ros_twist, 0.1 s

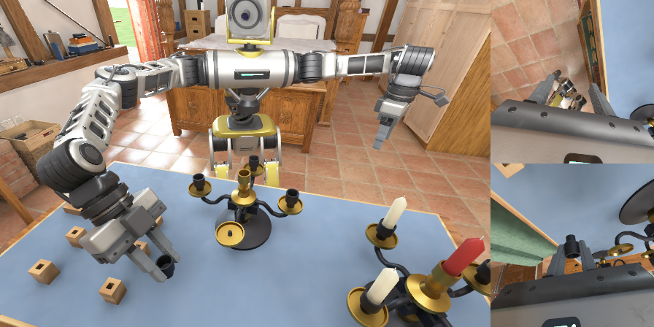R 664 -223 124, 29 49 -82, -87 50 0, 26. L 371 340 166, 0 0 -100, 66 -75 0, 67. Base. Camera 889 -120 488, -80 10 -59, 12 99 1

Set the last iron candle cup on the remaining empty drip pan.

right_twist: {linear: {x: -0.079, y: 0.177, z: 0.121}, angular: {x: 0.03, y: 0.01, z: 1.16}}
right_gripper: {position: 0.016}
left_twist: {linear: {x: 0.000, y: 0.000, z: 0.000}, angular: {x: 0.00, y: 0.00, z: 0.00}}
left_gripper: {position: 0.067}
cmd_vel: {linear: {x: 0.000, y: 0.000}, angular: {z: 0.00}}
